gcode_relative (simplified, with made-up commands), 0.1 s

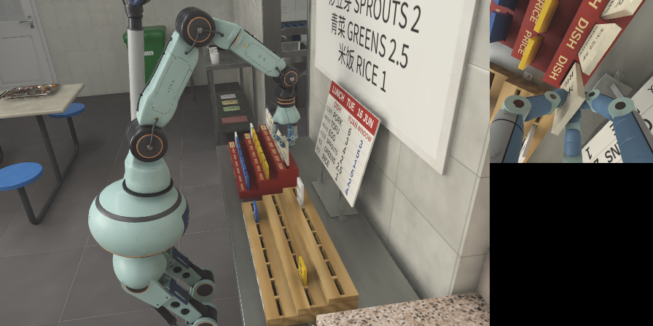R 445 104 189, 0 0 -100, 100 1 0, 2, tips 0 -12 146, 6 5 143, -4 5 146. Base. Camera 170 -1198 815, 8 88 -46, 99 -12 -6

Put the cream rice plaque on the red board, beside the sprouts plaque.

G91 G1 X0.0 Y-0.4 Z-1.6 A0.0 B0.0 C0.0 S27.7
